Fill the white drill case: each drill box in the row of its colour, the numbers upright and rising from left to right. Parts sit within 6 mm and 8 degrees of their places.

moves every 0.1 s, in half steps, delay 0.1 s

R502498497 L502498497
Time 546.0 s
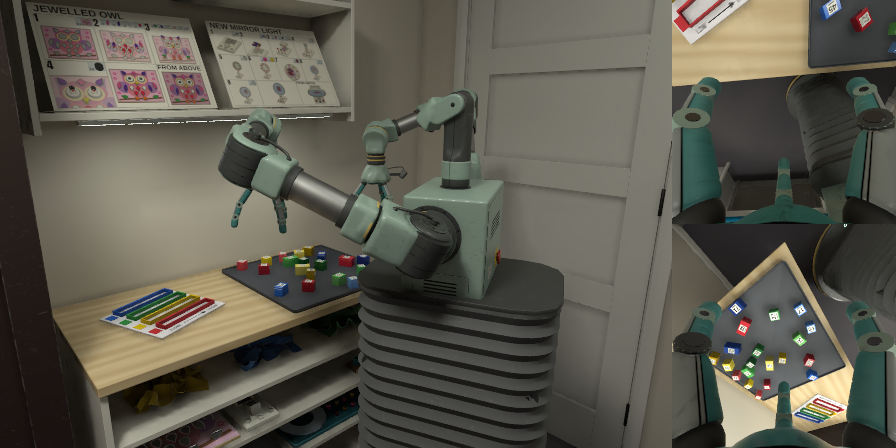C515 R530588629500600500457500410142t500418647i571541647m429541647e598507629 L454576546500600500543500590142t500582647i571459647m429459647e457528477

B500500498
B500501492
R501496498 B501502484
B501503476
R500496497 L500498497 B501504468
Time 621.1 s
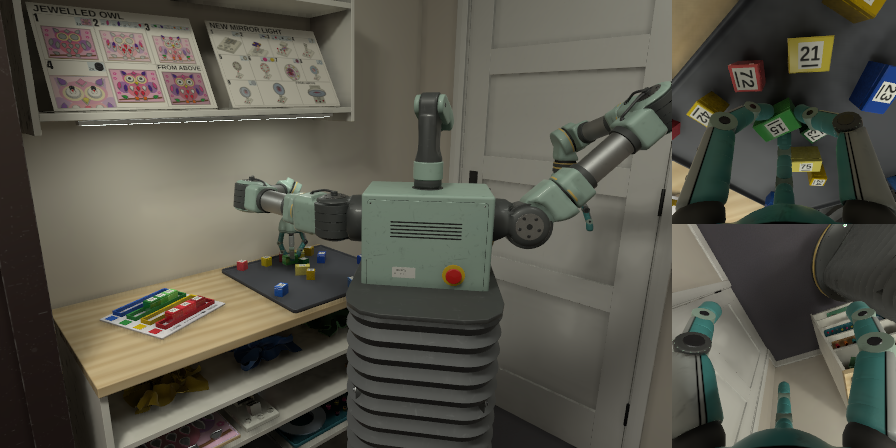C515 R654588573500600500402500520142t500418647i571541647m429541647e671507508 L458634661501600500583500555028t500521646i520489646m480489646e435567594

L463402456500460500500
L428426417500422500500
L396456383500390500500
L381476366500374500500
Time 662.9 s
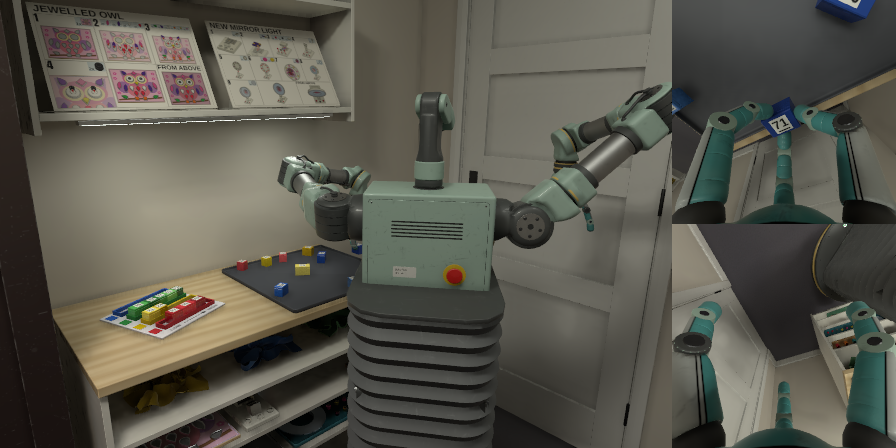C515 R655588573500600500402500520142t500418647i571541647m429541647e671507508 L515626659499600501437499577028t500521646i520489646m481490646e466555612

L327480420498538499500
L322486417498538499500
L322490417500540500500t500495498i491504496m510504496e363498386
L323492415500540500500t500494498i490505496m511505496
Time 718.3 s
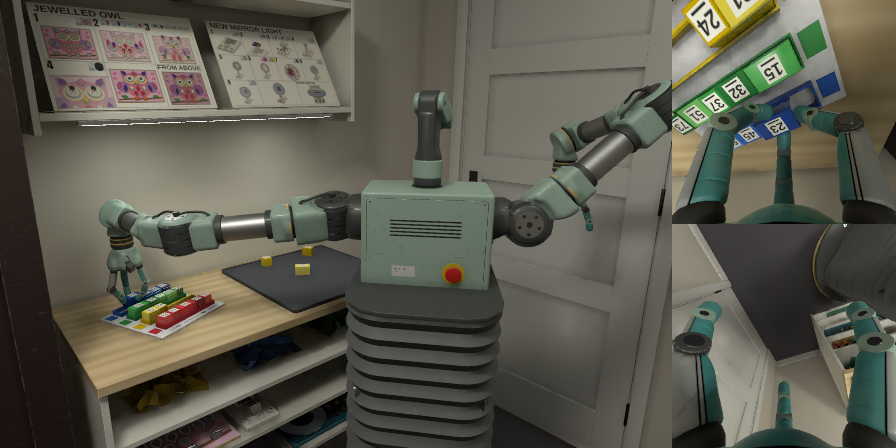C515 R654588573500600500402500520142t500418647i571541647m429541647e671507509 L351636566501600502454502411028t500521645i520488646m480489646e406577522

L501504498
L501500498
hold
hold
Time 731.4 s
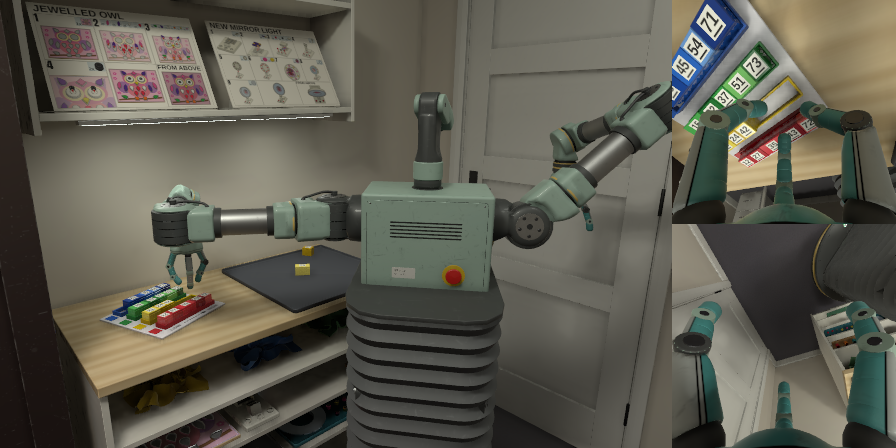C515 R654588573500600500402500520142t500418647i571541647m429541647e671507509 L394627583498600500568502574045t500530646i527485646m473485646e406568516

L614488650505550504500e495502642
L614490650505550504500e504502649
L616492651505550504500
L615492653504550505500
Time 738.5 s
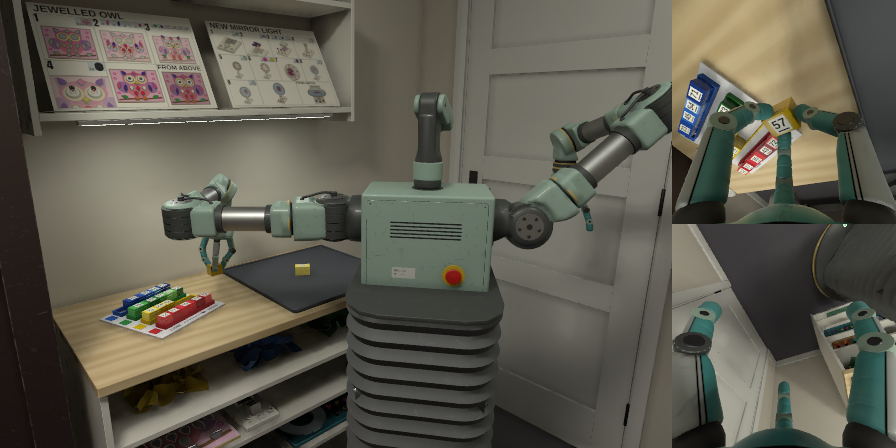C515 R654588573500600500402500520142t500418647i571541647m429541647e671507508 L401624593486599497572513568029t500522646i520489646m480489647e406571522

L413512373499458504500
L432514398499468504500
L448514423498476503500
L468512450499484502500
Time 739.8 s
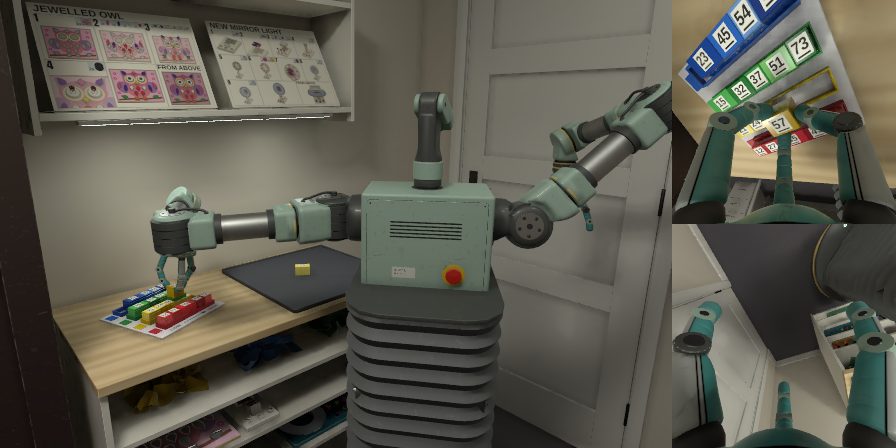C515 R654588573500600500402500520142t500418647i571541647m429541647e671507508 L383628569485599492551515585029t500522646i520489646m481489646e408572505

hold
L504496501
hold
hold
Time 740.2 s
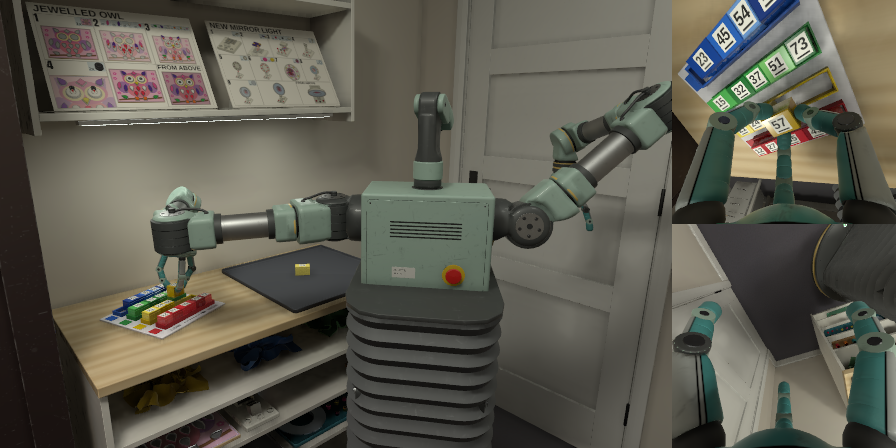C515 R654588573500600500402500520142t500418647i571541647m429541647e671507508 L384628569485599492551515585029t500522646i520489646m481489646e408572506

hold
hold
L501510498500498500500e500516503
L501520498e500520503
L501530498
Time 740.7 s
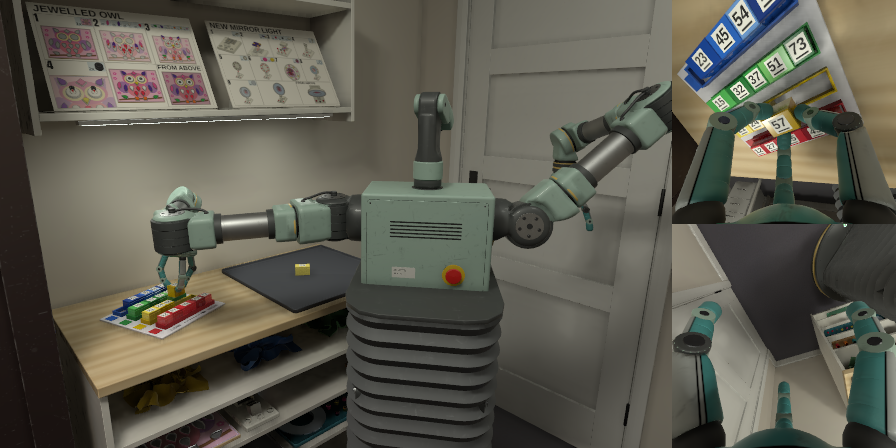C515 R654588573500600500402500520142t500418647i571541647m429541647e671507508 L384628569485599492550515585029t500522646i520489646m481489646e408572506

L500534497
L499534494
L500532493501500498500
L499524494
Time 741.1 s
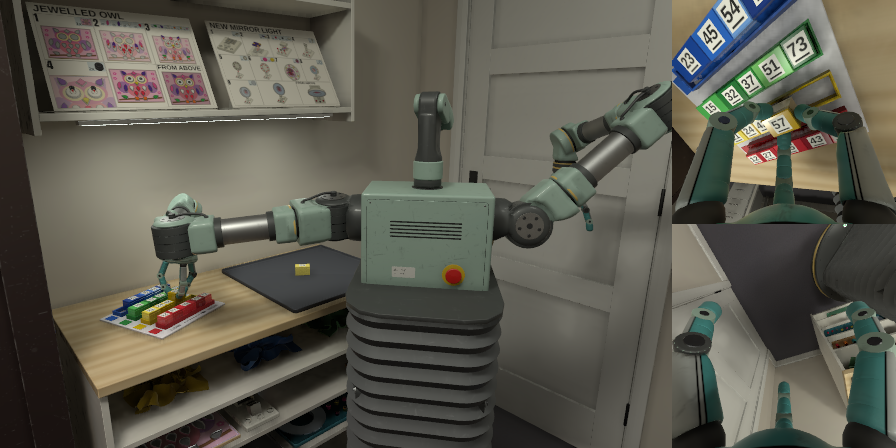C515 R654588573500600500402500520142t500418647i571541647m429541647e671507508 L384634569485599491550515585029t500522646i520489646m481489646e408576506

L500516497
L500510497
L501506498
hold
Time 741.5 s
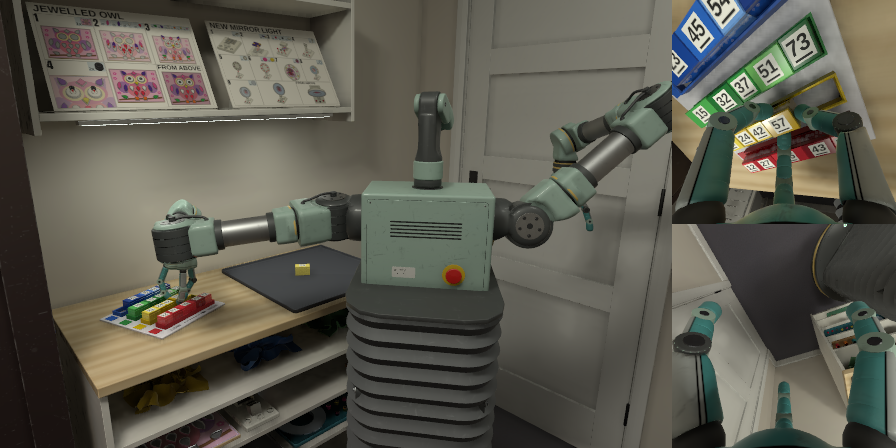C515 R654588573500600500402500520142t500418647i571541647m429541647e671507508 L384637569486599492550514585029t500522646i520489646m480489646e408577505

hold
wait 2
Lt500498499i496501498m505502498
L501494498t500501500i499500500m501500500
Lt500502500i501499500m499499500
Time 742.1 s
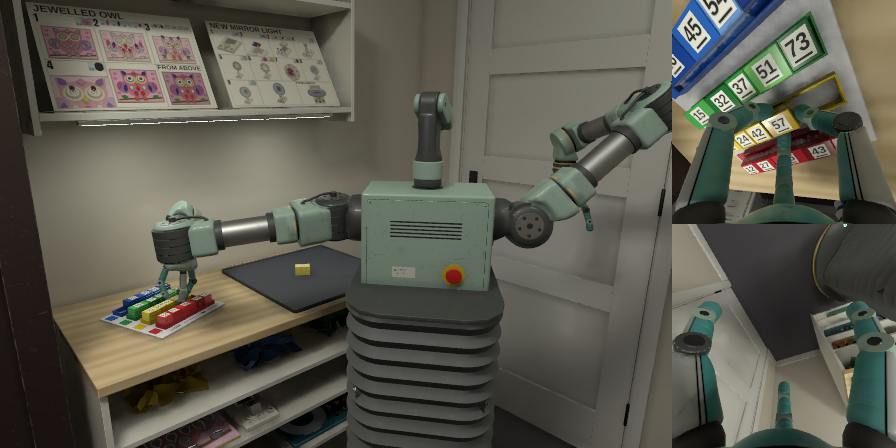C515 R654588573500600500402500520142t500418647i571541647m429541647e671507508 L384638569486599492550514585030t500522646i521489646m480489646e408577505

L500490497t500503500i502499500m498499500
L501476498t500504500i503498500m497498500
L504458501t500499500i500500499m500500499
L525444517500508500500t500505500i504497500m495497500e495476514
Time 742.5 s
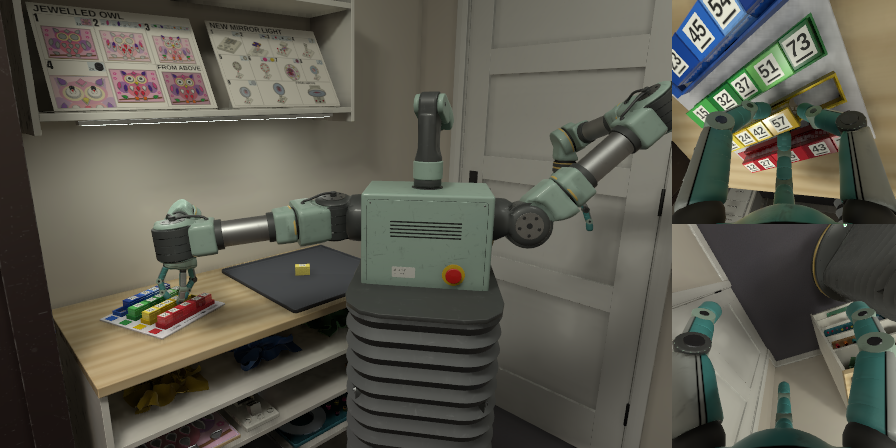C515 R654588573500600500402500520142t500418647i571541647m429541647e671507508 L384635569486599492550514585036t500526646i523487646m477487646e408575505

L552440540500516497500e491476531
L589450568499528494500e487484556
L616462591499538492500t500502500e485488582
L635476606497544490500e485492602
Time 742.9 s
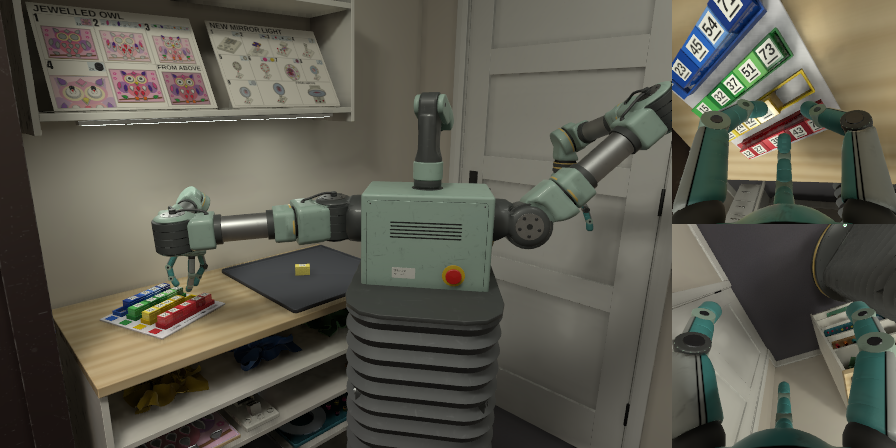C515 R654588573500600500402500520142t500418647i571541647m429541647e671507508 L394628578487599493560513579045t500530646i526485647m473485647e407572512

L643484612497546490500e489496617
L645490613499548489500
L647494615500548490500
L647496615500548490500
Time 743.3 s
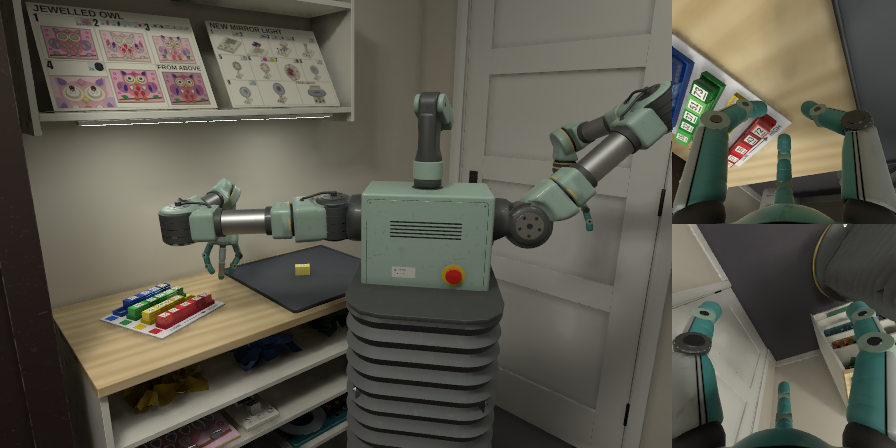C515 R654588573500600500402500520142t500418647i571541647m429541647e671507508 L414626593490599494576511564045t500531647i526485647m473485647e405572525

L647498615500548490500
L648500613502548491500
L648502613503548490500
L648506613503548490500
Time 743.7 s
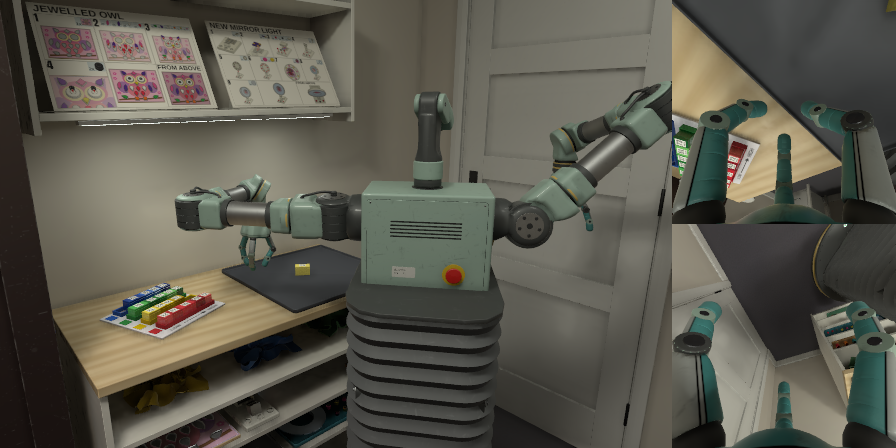C515 R654588573500600500402500520142t500418647i571541647m429541647e671507508 L439626613494600497592507539045t500531647i526485647m473485647e409568553

L645508613503548490500
L634512605503544492500
L620514594505538494500
L594514572504530495500
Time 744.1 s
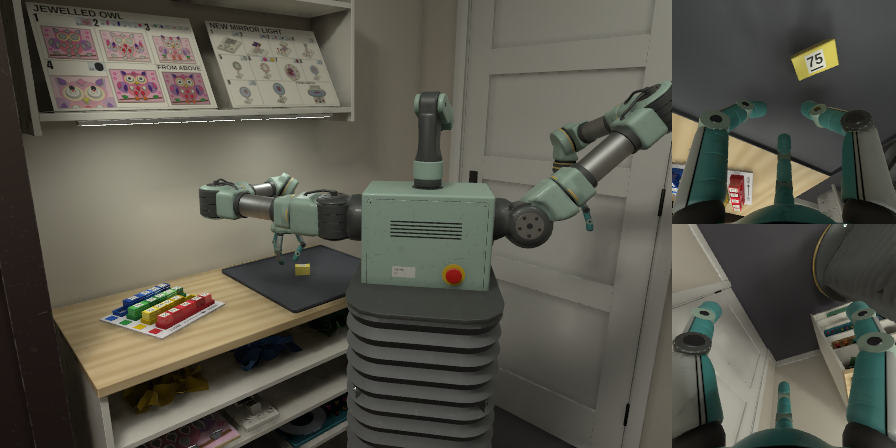C515 R654588573500600500402500520142t500418647i571541647m429541647e671507508 L461628630498600498599502516045t500531647i526485647m473485647e419567575

L571514552504522495500e547498566
L544512531502514497500
L525510517
L510506507501504498500
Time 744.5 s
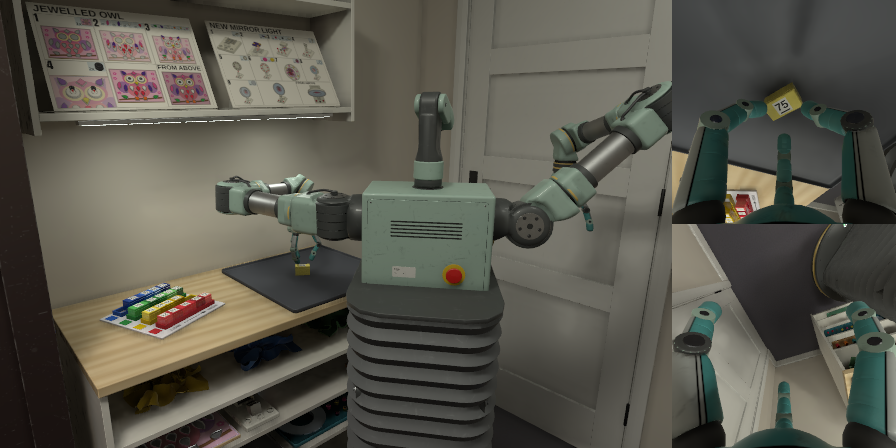C515 R654588573500600500402500520142t500418647i571541647m429541647e671507508 L469631637499600499600501506045t500531647i526485647m473485647e424567583

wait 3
L501498498
hold
hold
L502512497500496500500
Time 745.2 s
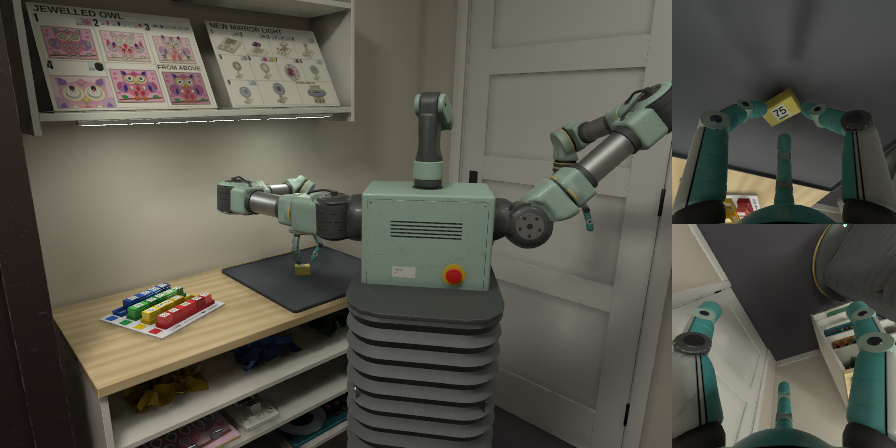C515 R654588573500600500402500520142t500418647i571541647m429541647e671507508 L470632638500600500600500505045t500531646i526485647m473485647e425567584

L504526498500492500500
L504534498
L503534500t500496500i497502500m504502500
L501526498t500488500i490506500m510506500
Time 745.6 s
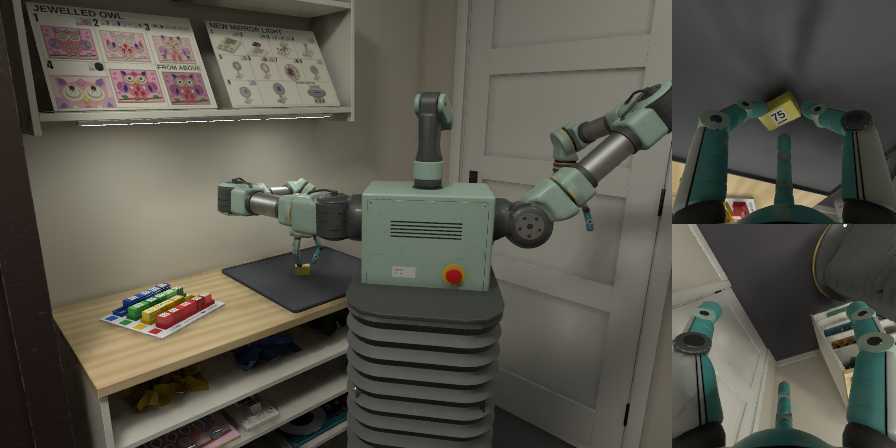C515 R654588573500600500402500520142t500418647i571541647m429541647e671507508 L471636638500600500600500508045t500531646i526485647m473485647e426569585

L500520497t500497499i496502499m504502499
L500510497t500498500i498501500m502501500
Lt500499500i499501500m502500500
Lt500494499i494504498m506503498
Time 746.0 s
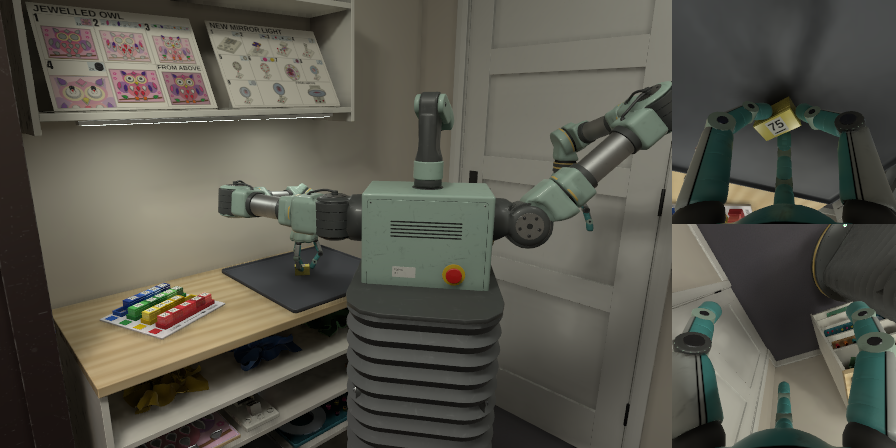C515 R654588573500600500402500520142t500418647i571541647m429541647e671507508 L471639638500600500600500509033t500525646i521488646m478488646e426570585

Lt500491497i489506496m511506496
Lt500491497i488506495m512507495
hold
hold
L501478498
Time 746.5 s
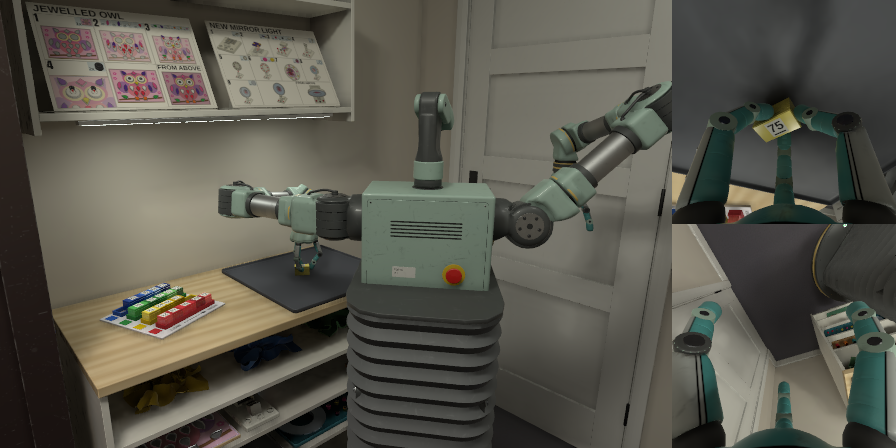C515 R654588573500600500402500520142t500418647i571541647m429541647e671507508 L471639638500600500600500509028t500521646i520489646m480489646e426570585

L500456497502498501500m511505495
L493426492502496501500
L479412481500492500500
L443420456500480500500
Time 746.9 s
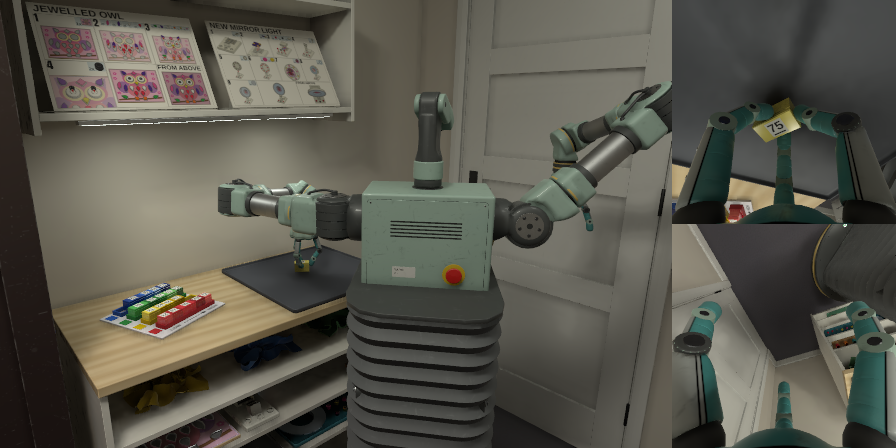C515 R654588573500600500402500520142t500418647i571541647m429541647e671507508 L471634638500600500600500509028t500521646i520489646m480489646e425569584

L405440430500466500500
L375462410500456500500
L362478397500452500500
L359486395500450500500
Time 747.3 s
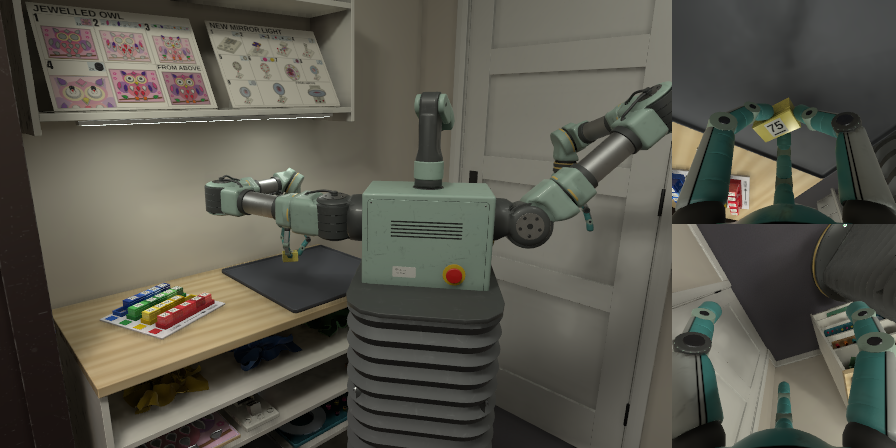C515 R654588573500600500402500520142t500418647i571541647m429541647e671507508 L459624630500600501597500523028t500521646i520489646m481489646e417566572

L357492393500450500500
L359494395498450499500
L357496393497450500500
L357500393497448500500e482524368
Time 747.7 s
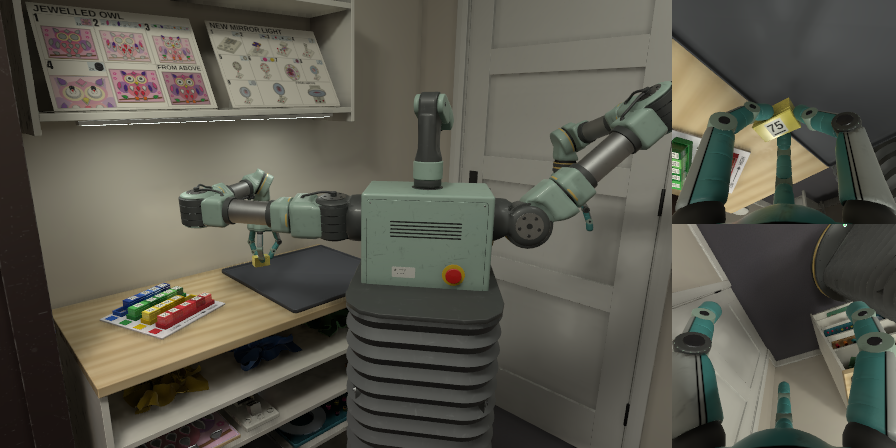C515 R654588573500600500402500520142t500418647i571541647m429541647e671507508 L437622614500600501588499548028t500521646i520489646m481489646e408569549

L357502393499448502500e489522373
L357506393500448500500e497524379
L361508396500450500500e502516388
L370510403499454502500e505512411
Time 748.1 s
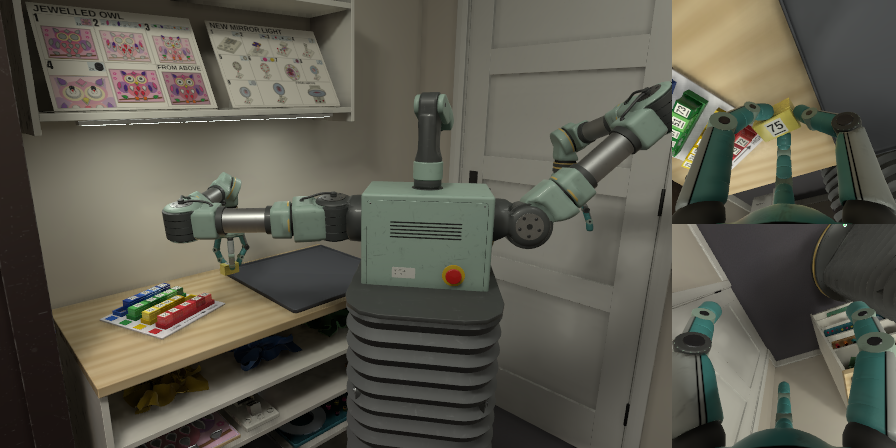C515 R654588573500600500402500520142t500418647i571541647m429541647e671507508 L412623596501600500569499573028t500521646i520489646m481489646e406573524

L386514413499460502500
L409516431499468502500
L433516449499476502500
L459512468
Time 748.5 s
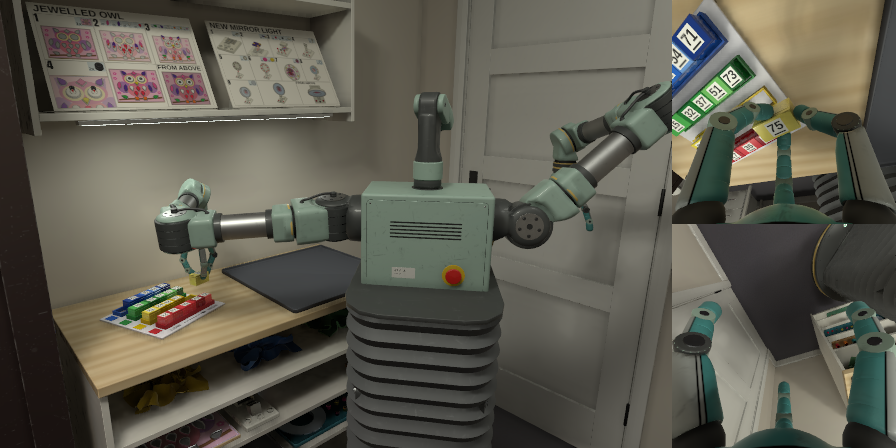C515 R654588573500600500402500520142t500418647i571541647m429541647e671507508 L394626584501600500552500586028t500521646i520489646m481489646e406574514

L477510480
L490506490502496501500
hold
hold
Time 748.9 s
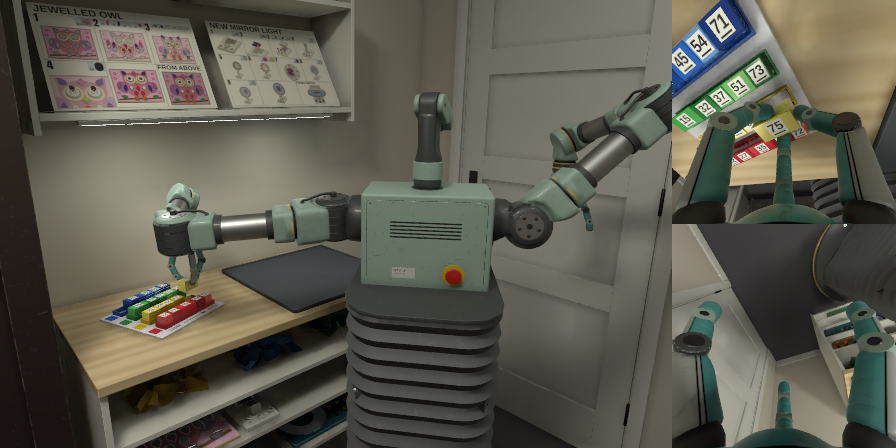C515 R654588573500600500402500520142t500418647i571541647m429541647e671507508 L390628581500600500548500588028t500521646i520489646m481489646e407574513

hold
L500510497502498501500
L498524496
L498534493
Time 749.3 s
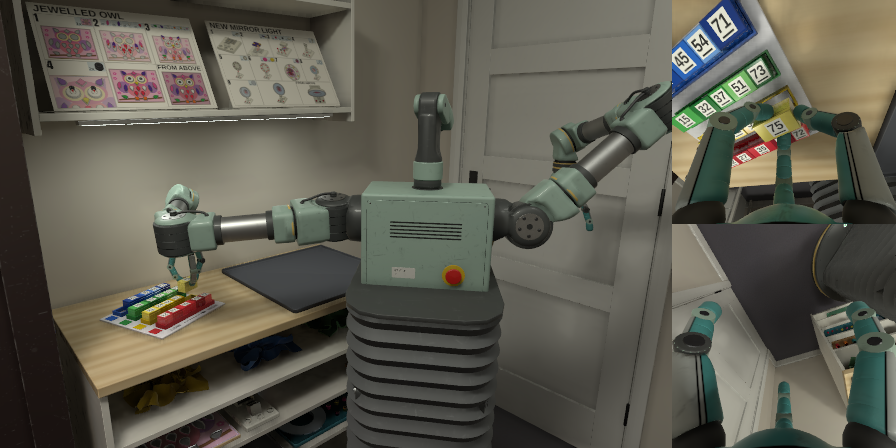C515 R654588573500600500402500520142t500418647i571541647m429541647e671507508 L390628581500600500547500588028t500521646i520489646m481489646e407575512

L496538492502498501500
L498534493e502522497
L499530494
L500524497t500493497i488504495
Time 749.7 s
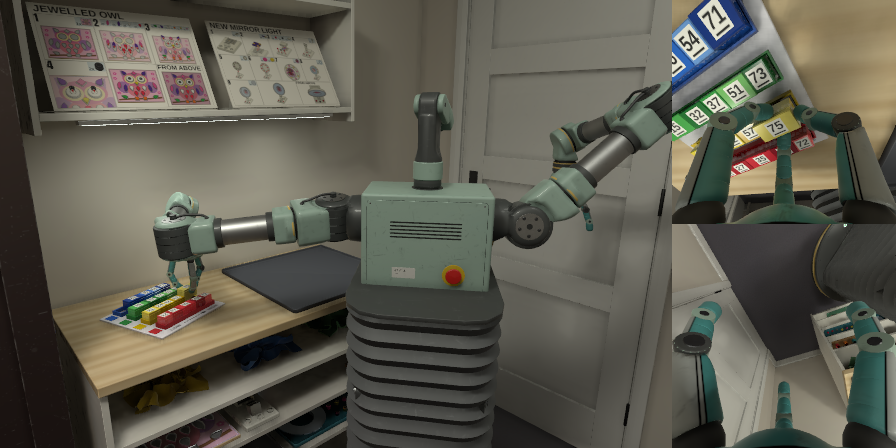C515 R654588573500600500402500520142t500418647i571541647m429541647e671507508 L389634580500600501546499589028t500521646i520489646m481489646e407577511

L501518498
L498516499
L500510500
hold
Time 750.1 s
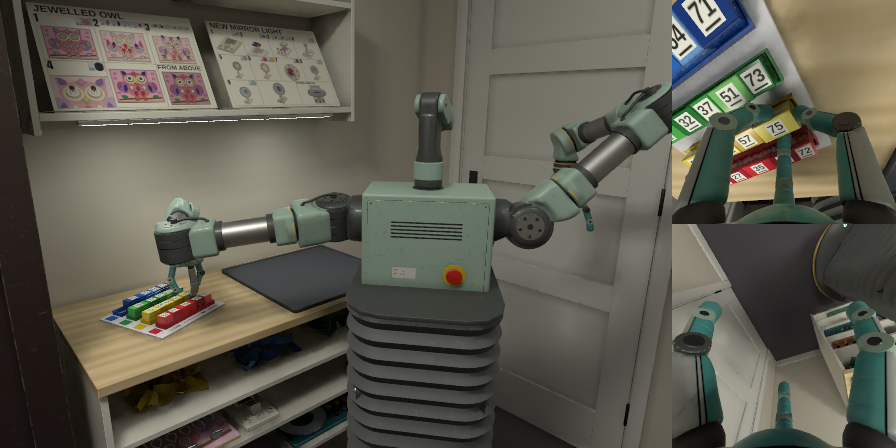C515 R654588573500600500402500520142t500418647i571541647m429541647e671507508 L389638580500600501546499589028t500520646i519488646m480489646e407579511

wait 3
L498500499t500495498i492504497m509504497
L498498499t500498499i497501499m503501499
Lt500501500i501500500m499500500
L498494499t500502500i502499500m498499500
L500478497t500503500i503498500m498498500
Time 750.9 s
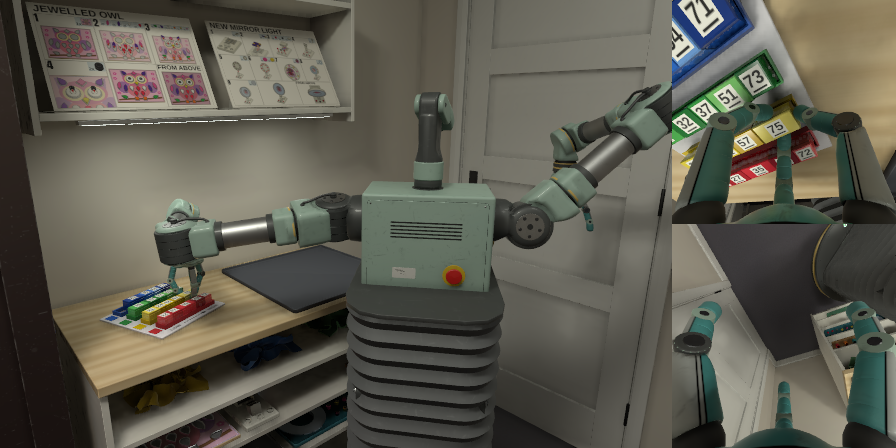C515 R654588573500600500402500520142t500418647i571541647m429541647e671507508 L389638580499600501546499589030t500521646i520488646m479488646e407579511

L506458499500502500500t500501500i500499500m501500500
L535446507500514500500t500505500i504498500m497498500
L571446516500530500500t500507500i504498500m495497500e497480508
L617456529500548500500i505498500m496498500e496488515
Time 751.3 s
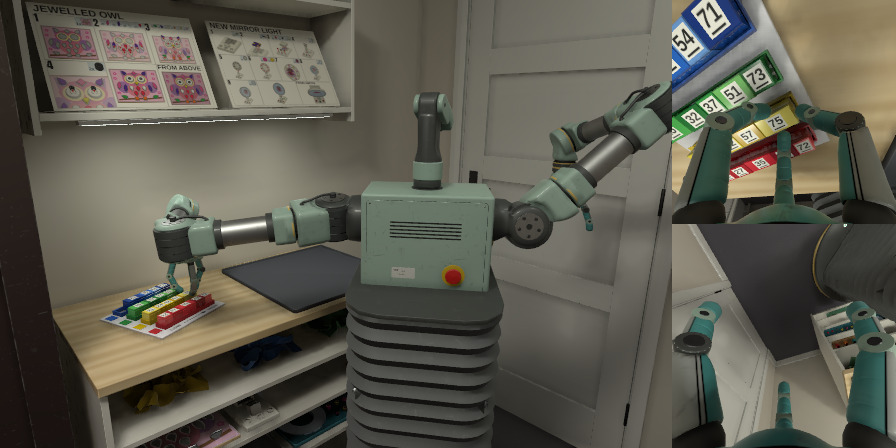C515 R654588573500600500402500520142t500418647i571541647m429541647e671507508 L390634580499600501547499588034t500524646i522487646m477487646e407577511

L649468536499562502500e494492534
L670478542499572502500e492492550
L678484543497576500500e491490574
L683488544498578499500e492488592
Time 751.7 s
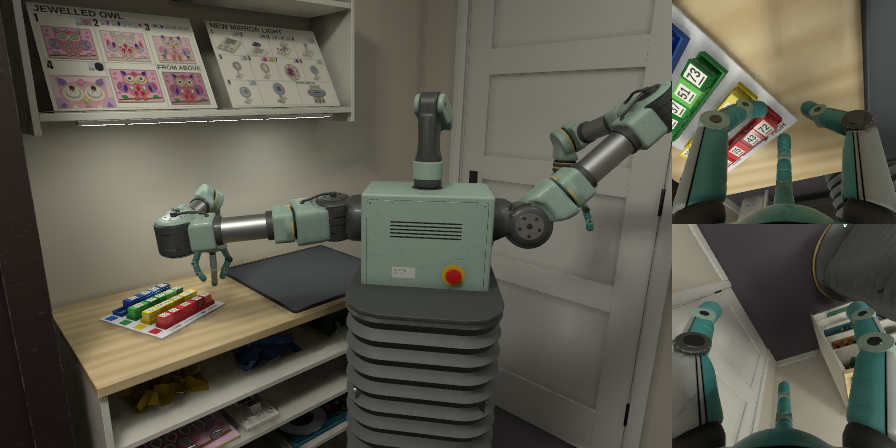C515 R654588573500600500402500520142t500418647i571541647m429541647e671507508 L410628585499600501570500571045t500530646i526485646m474485646e406575515

L683490544498578499500e495486612
L684492542500578497500
L684494542498578499500
L683494544500578497500
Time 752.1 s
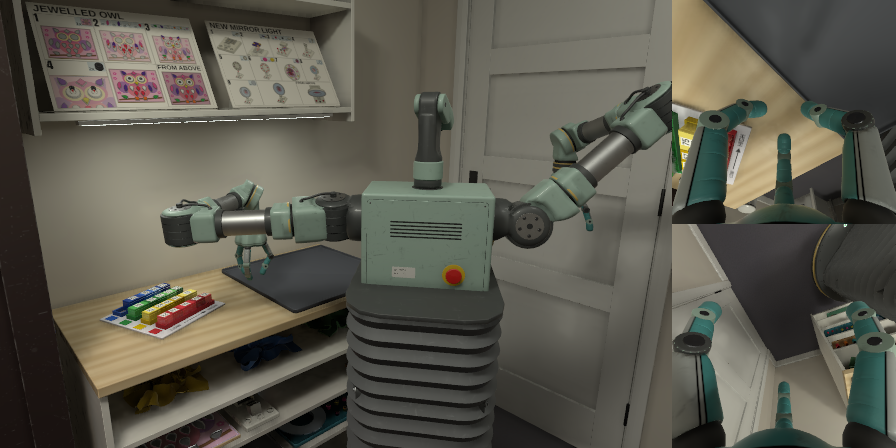C515 R654588573500600500402500520142t500418647i571541647m429541647e671507508 L441627593499600501595501531045t500530646i527485646m474485646e406572536

L683496544498576499500
L683498544500576497500
L683500544501578498500e579466694
L684502542500578497500e600468692
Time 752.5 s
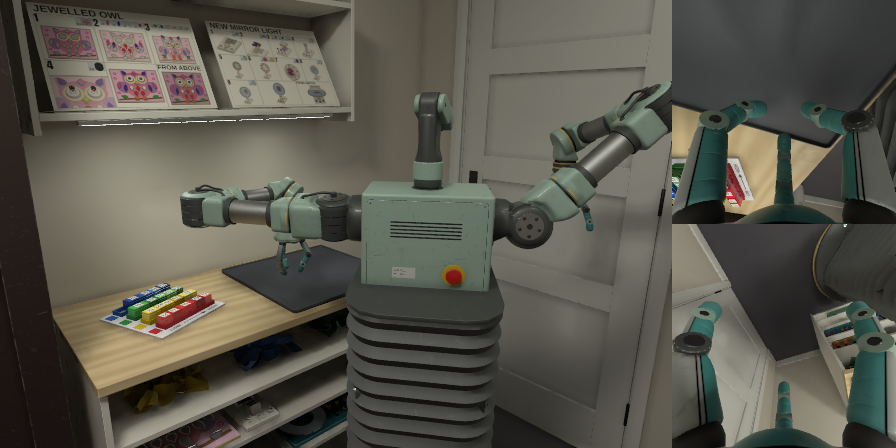C515 R654588573500600500402500520142t500418647i571541647m429541647e671507508 L466627600499600500600501496045t500530646i527485646m474485646e410568557

L684502542498578499500e622470689
L684506542498576499500e639476677
L680506544500576500500
L666510539501570498500
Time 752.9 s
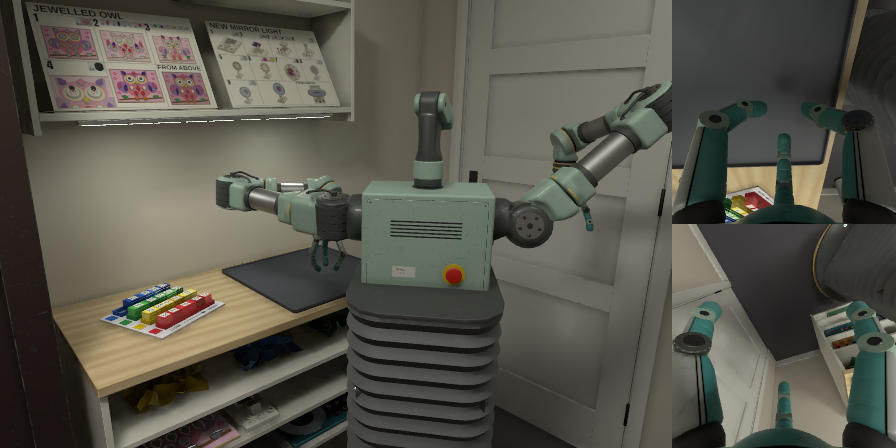C515 R654588573500600500402500520142t500418647i571541647m429541647e671507508 L498628608499600500587501451045t500530646i527485646m474485646e434562593

L647512535501564498500
L616514526500550497500
L587514518500536497500
L554512511500522497500
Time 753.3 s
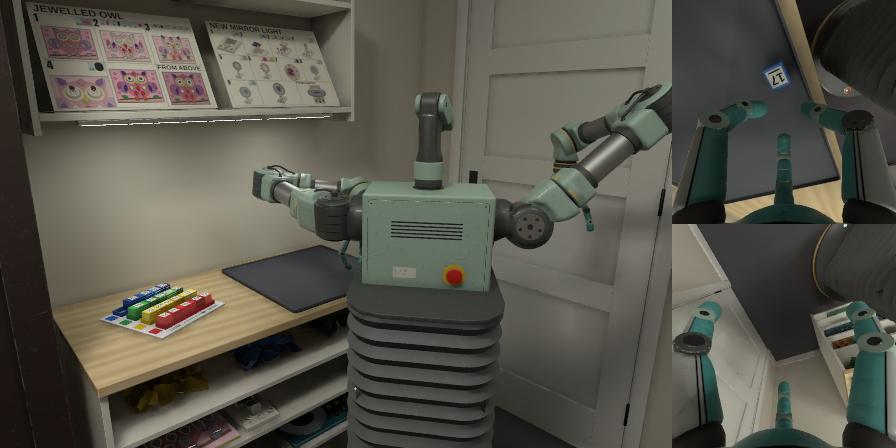C515 R655588573500600500402500520142t500418647i571541647m429541647e671507508 L518629613499600500568501427045t500530646i527485646m474485646e449562605

L530508507501514498500
L513504503
L504502501
hold
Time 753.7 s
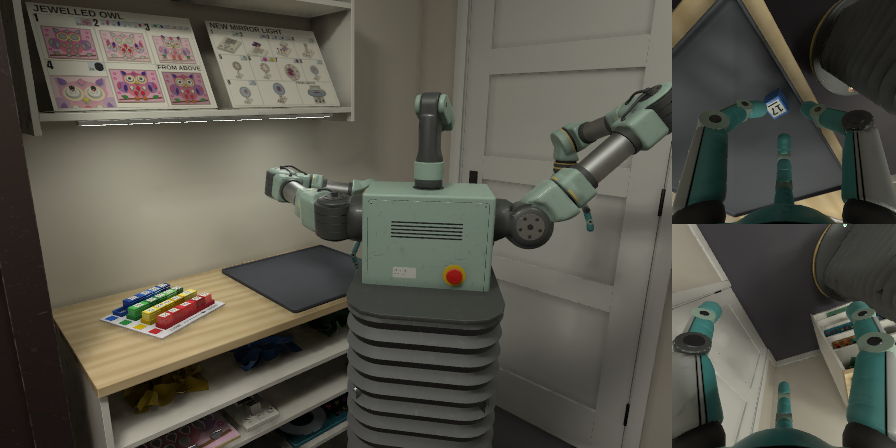C515 R654588573500600500402500520142t500418647i571541647m429541647e671507508 L525631614500600500560500420045t500530646i527485646m474485646e456562609

L498500499
hold
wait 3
L495498496
hold
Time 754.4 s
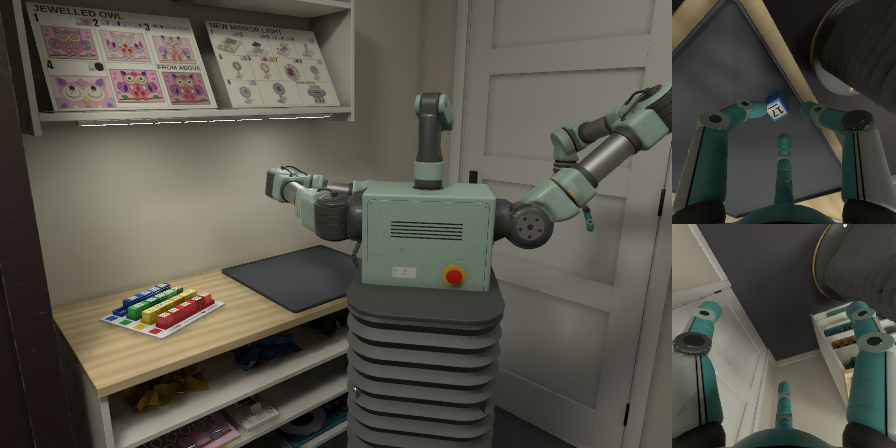C515 R654588573500600500402500520142t500418647i571541647m429541647e671507508 L526632615500600500560500420045t500530646i527485646m474485646e456563609

hold
hold
hold
L501504506500496500500
L503510510500492500500
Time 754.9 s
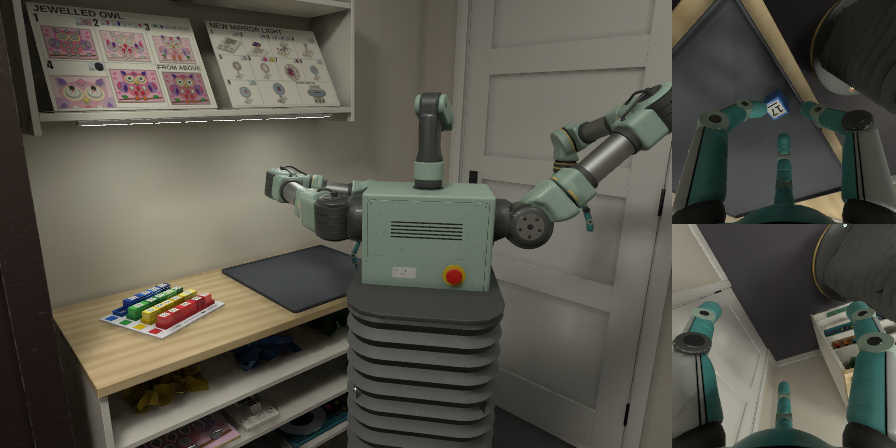C515 R654588573500600500402500520142t500418647i571541647m429541647e671507508 L525632614500600500560500420045t500530646i527485646m474485646e456563609

L503518510500492500500
L501522506
L500526503
L500528500t500497500i497502500m503501500
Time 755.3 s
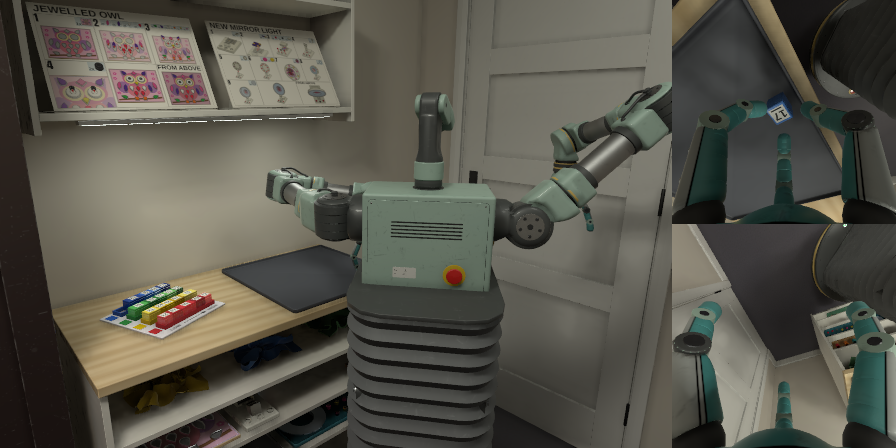C515 R654588573500600500402500520142t500418647i571541647m429541647e671507508 L526635616500600500563500422045t500530646i527485646m474485646e457565609

L498526499t500490500i490505500m510505500
L498520499t500490501
L498510499t500489500i490506500m510506500
Lt500501500i499501499m501501499
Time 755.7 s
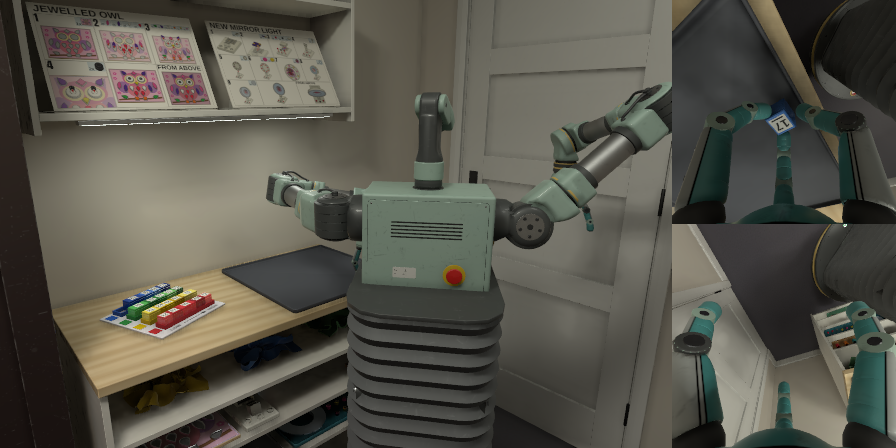C515 R654588573500600500402500520142t500418647i571541647m429541647e671507508 L526639616500600500563500422029t500521647i520488647m480489647e457567610

Lt500500498i495502497m505502497
Lt500498497i491504495m510504495
Li490504495m510504495
hold
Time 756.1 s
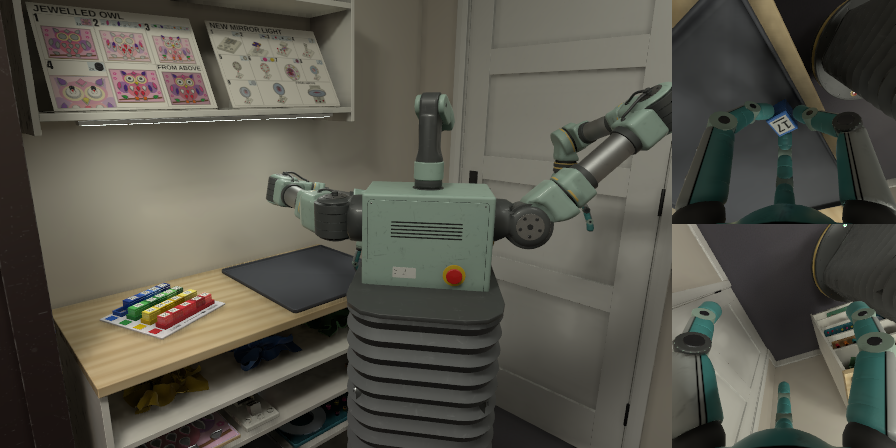C515 R654588573500600500402500520142t500418647i571541647m429541647e671507508 L526639616500600500563500422026t500519644i520491646m480491646e457567610

hold
L500476497
L495452496500496500500
L480428493500484500500
L457418484500464500500
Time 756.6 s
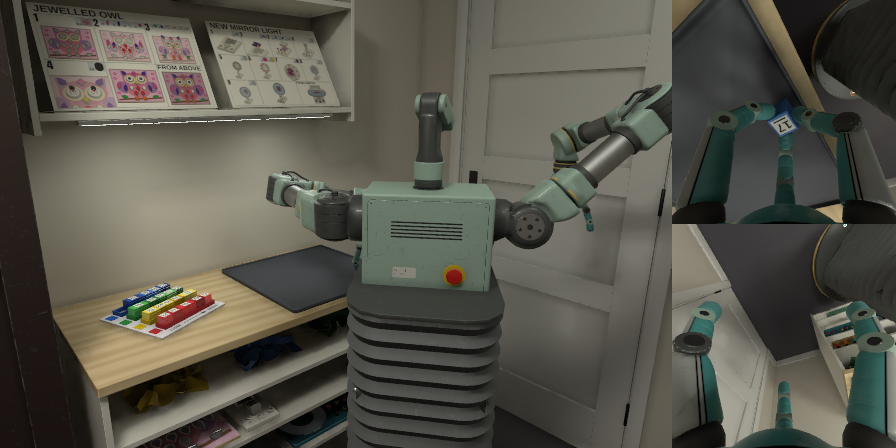C515 R654588573500600500402500520142t500418647i571541647m429541647e671507508 L526636616500600500564500423025t500519644i520491645m480491645e456564609

L410430469500428500500
L367450454500394500500
L333470442500368500500
L317480436500354500500
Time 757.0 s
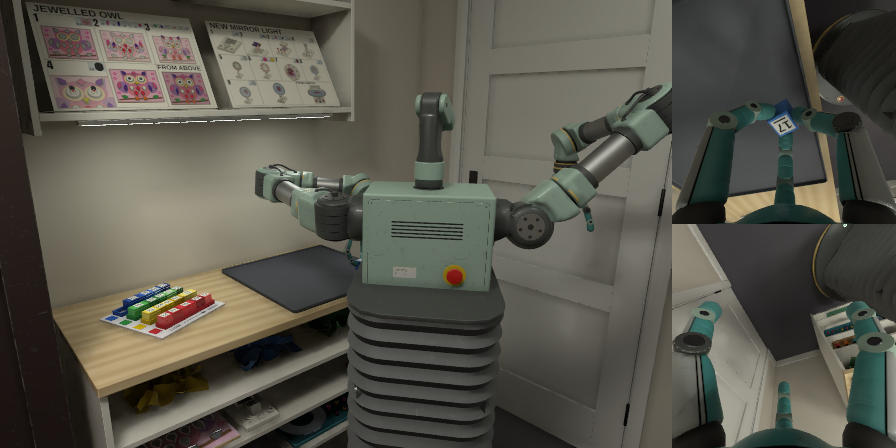C515 R655588573500600500402500520142t500418647i571541647m429541647e671507508 L515626613500600500583500445025t500519644i520491645m480491645e446561603

L313486435500348500500
L313490435500348500500
L314494433500348500500
L314494433500348500500i491502497
